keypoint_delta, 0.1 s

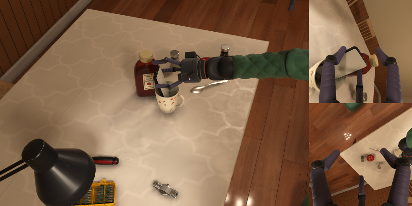R 409 591 993, 0 100 0, -37 0 -93, 102. L -25 798 909, -95 23 20, -22 -97 6, 79. Camera 973, -3 72 69, 100 5 0

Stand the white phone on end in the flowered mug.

R500500500499500500499500500 L500503500495478502506523499
